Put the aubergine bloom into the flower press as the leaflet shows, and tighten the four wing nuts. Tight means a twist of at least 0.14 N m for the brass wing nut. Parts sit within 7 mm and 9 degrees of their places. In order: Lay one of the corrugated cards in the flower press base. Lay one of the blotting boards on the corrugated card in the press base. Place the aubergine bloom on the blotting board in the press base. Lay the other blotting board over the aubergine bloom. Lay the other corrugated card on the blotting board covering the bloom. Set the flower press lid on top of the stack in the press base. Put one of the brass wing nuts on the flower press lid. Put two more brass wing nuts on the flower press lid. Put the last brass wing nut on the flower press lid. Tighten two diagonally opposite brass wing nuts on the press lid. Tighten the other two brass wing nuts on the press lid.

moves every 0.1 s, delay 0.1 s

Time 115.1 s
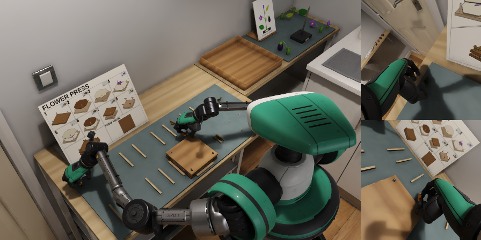C545 R502775495500600500407500537002t518534606i518558608m506545563r490542556l478542551e604743507 L397783443500600500597500525014t517474606i517432608m506457575r490459566l479461560e470736379

R476504475500493500500
R482504482500496501500
R489503489500497501500
R494502494
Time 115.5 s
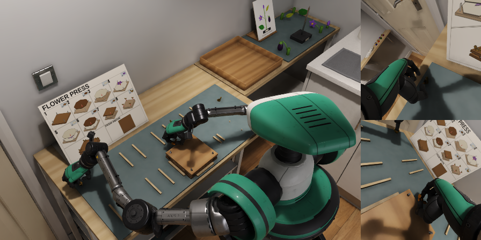C545 R493777486500600500404500528002t518534606i518558608m506545563r490542556l478542551e596744504 L397783443500600500597500525014t517474606i517432608m506457575r490459566l479461560e470735379

R498501497
hold
hold
hold
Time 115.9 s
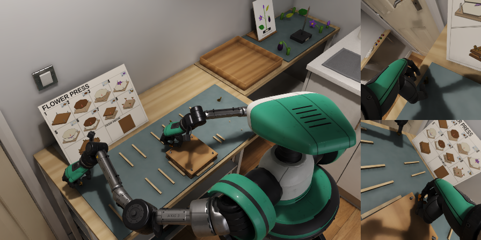C545 R492777485500600500404500527002t518534606i518558608m506545563r490542556l478542551e595744504 L397783443500600500597500525014t517474606i517432608m506457575r490459566l479461560e470735379

hold
R499500498
R498501495
R498502491
R497503489
R497503490
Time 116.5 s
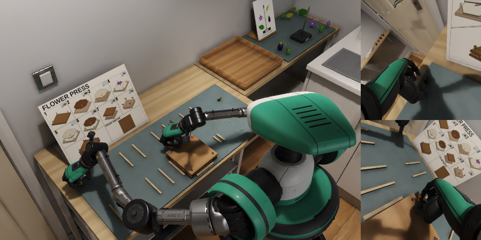C545 R491778482500600500404500527002t518534606i518558608m506545563r490542556l478542551e594745503 L397783443500600500597500525014t517474606i517432608m506457575r490459566l479461560e470735379

R498503493
R499503496
R500503498
R500503499
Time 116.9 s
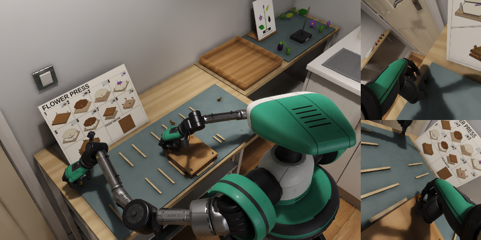C545 R490779480500600500404500527002t518534606i518558608m506545563r490542556l478542551e593745502 L397783443500600500597500525014t517474606i517432608m506457575r490459566l479461560e470735379

R500504500
R500504500
R501503500
R501502500
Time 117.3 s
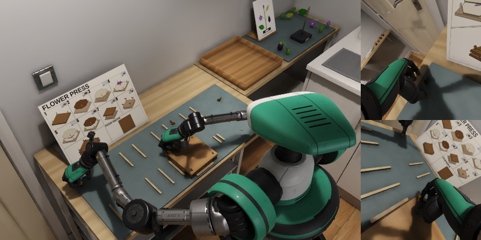C545 R490780479500600500404500527002t518534606i518558608m506545563r490542556l478542551e593746502 L397783443500600500597500525014t517474606i517432608m506457575r490459566l479461560e470735379

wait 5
R500501501
R500500501
R500500502
hold
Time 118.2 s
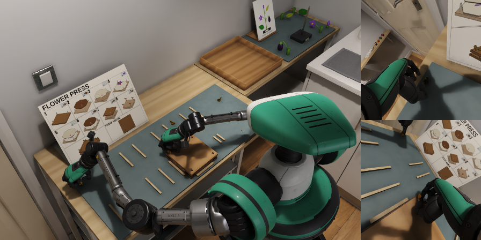C545 R490780480500600500404500527002t518534606i518558608m506545563r490542556l478542551e593746502 L397783443500600500597500525014t517474606i517432608m506457575r490459566l479461560e470736379

hold
R501500500
hold
R502500499
hold
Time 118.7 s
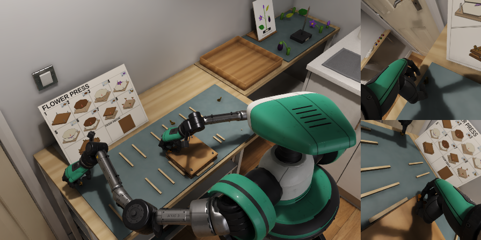C545 R490781480500600500404500527002t518534606i518558608m506545563r490542556l478542551e593746502 L397783443500600500597500525014t517474606i517432608m506457575r490459566l479461560e470735379

R502500499
R502500498
hold
R501500497
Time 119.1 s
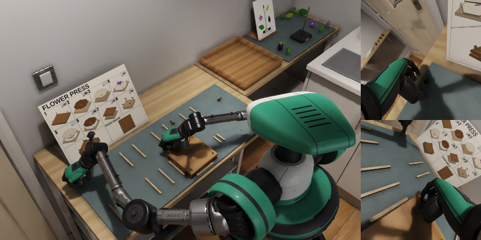C545 R490781480500600500404500527002t518535606i518558608m506545563r490542556l478542551e594746502 L397783443500600500597500525014t517474606i517432608m506457575r490459566l479461560e470735379

hold
hold
R500500498
R500500497
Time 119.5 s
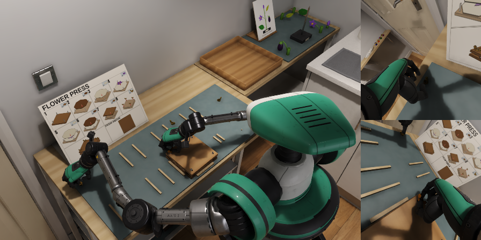C545 R490781480500600500404500527002t518535606i518558608m506545563r490542556l478542551e593746502 L397783443500600500597500525014t517474606i517432608m506457575r490459566l479461560e470735379

R500500498
R499500498
hold
R499500499
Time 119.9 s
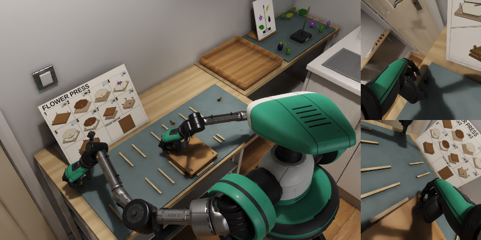C545 R490781479500600500404500527002t517535606i518558608m506545563r490542556l478542551e593746502 L397783443500600500597500525014t517474606i517432608m506457575r490459566l479461560e470735379

R499500500
hold
R499500501
hold
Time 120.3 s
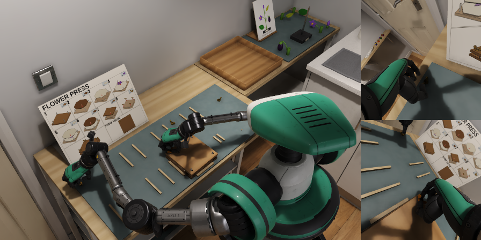C545 R490781480500600500404500527002t517534606i518558608m506545563r490542556l478542551e593746501 L397783443500600500597500525014t517474606i517432608m506457575r490459566l479461560e470735379

R500500501
hold
R501500500
hold
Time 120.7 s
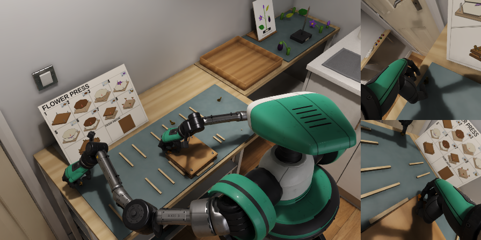C545 R490781480500600500404500527002t518534606i518558608m506545563r490542556l478542551e593746502 L397783443500600500597500525014t517474606i517432608m506457575r490459566l479461560e470735379

R501500499
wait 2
R501500500
R501501500
R501502500
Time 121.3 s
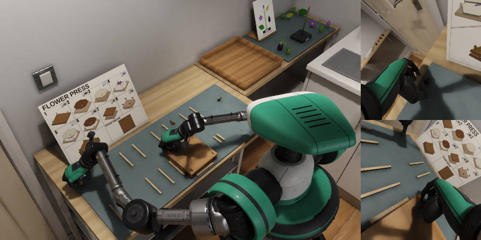C545 R490781480500600500404500527002t518534606i518558608m506545563r490542556l478542551e593746502 L397783443500600500597500525014t517474606i517432608m506457575r490459566l479461560e470735379

R502503499500501500500
R502503499500505500500
R502503499499509499500
R502503499499513499500
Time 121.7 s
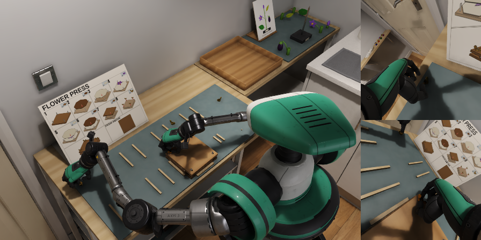C545 R490782480500600500406500533002t517535606i518558608m506545563r490542556l478542551e593747501 L397783443500600500597500525014t517474606i517432608m506457575r490459566l479461560e470735379

R502503500500516500500
R502503500500518500500
R503503500500518499500
R502502500500515499500
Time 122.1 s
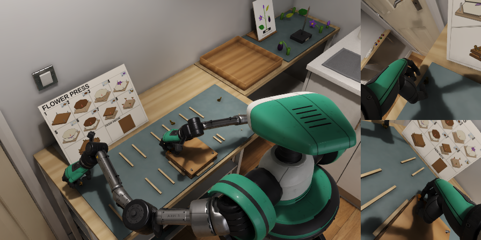C545 R490782480499600500416500553002t517535606i518558607m506545563r490542556l478542551e590749498 L397783443500600500597500525014t517474606i517432608m506457575r490459566l479461560e470735379

R502501499500512499500
R502498500
R502497500
R502496500500501500500
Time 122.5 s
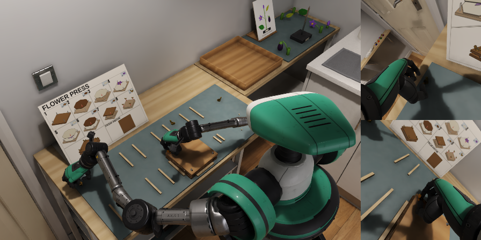C545 R490781480500600500422500562002t518535606i518558608m506545563r490542556l478542551e588749497 L397783443500600500597499525014t517474606i517432608m506457575r490459566l479461560e470736379

hold
Rt501507497i502489494r500501500
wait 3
R501499499
R501500499
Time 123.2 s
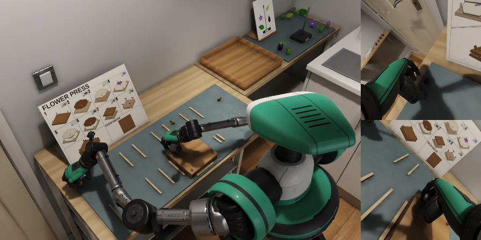C545 R490781480500600500422500563002t518535606i518558608m506545563r490543556l478542551e588749497 L397783443500600500597500525014t517474606i517432608m506457575r490459566l479461560e470735379

R501501499t501506497i502492495
R501501499t500502499i500497498
R501501499t500499500i500501500
Rt500498500i500501500
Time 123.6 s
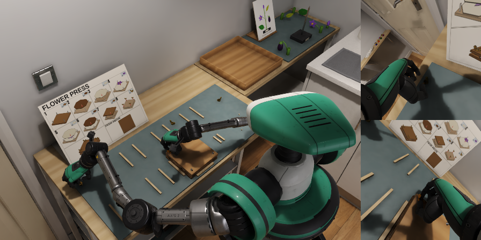C545 R490781480500600500422500563003t518534606i518559608m506545563r490543556l478542551e588749497 L397783443500600500597500525014t517474606i517432608m506457575r490459566l479461560e470735379

R501500500t500497501i500502500
R501499500t500497500i500502500
R501497500t500495501i499506500m500499502r500499501l500499501
R500493500t500495500i499508500m500499505r500500503
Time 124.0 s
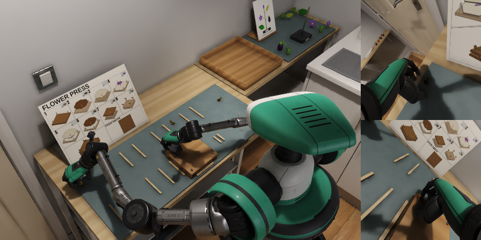C545 R491781479500600500422500563009t518530606i518563608m506545563r490543556l478542551e588749497 L397783443500600500597500525014t517474606i517432608m506457575r490459566l479461560e470735379

R500489502i499505499m500498507r500498505l501498505
R500486507500502500500m500499507r500499503l501499504
R501485516500505500500m500500506r500497504l501499506e499491506
R501487529500510500500r500498504e500490507
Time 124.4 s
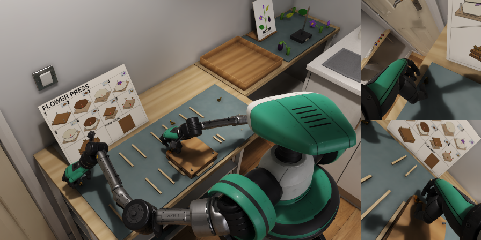C545 R491776482500600500424500565014t518527607i517568607m506543572r490541561l478540556e587747498 L397783443500600500597500525014t517474606i517432608m506457575r490459566l479461560e470736379

R501491540500514500500l501499503e502491506
R501496549500517500500r500500502l500500502e502493505
R501499554500519500500l500500501
R502503555500520500500r500501501
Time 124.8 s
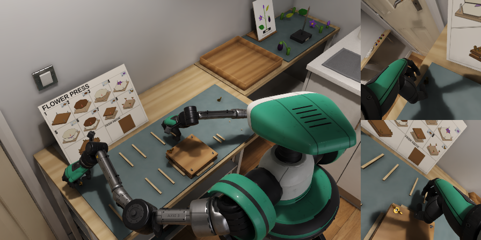C545 R491774501500600500440501580014t518527607i517568607m506544574r490539565l479539560e588744500 L397783443500600500597500525014t517474606i517432608m506457575r490459566l479461560e470736379

R501504553500519500500r500501501
R501509548500517500500
R501513543501515500500
R501517534501512500500
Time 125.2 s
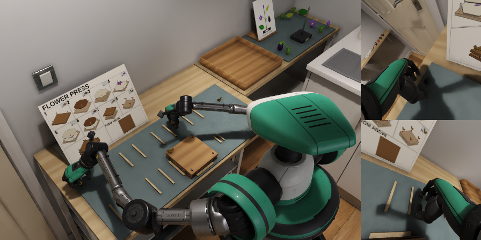C545 R492778521500600499462501592014t518527607i517568607m506544574r490540566l479539560e586742500 L397783443500600500597500525014t517474606i517432608m506457575r490459566l479461560e470736379

R500517527501510500500
R500514518500507500500
R500509512501504500500
hold
